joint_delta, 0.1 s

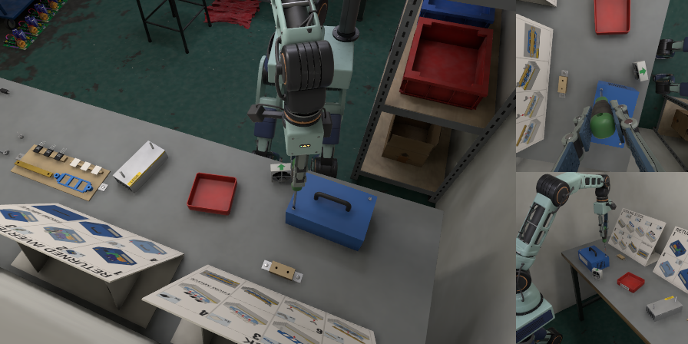R joints 19 31 38 74 -19 80 -86, 577 43 245, 1 0 -100, -97 -23 -1, 30. Torso joints 279. Base. Camera 976 63 875, -52 -14 -84, -18 98 -5

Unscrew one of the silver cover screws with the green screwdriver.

R534518557499469510224470 B500500500
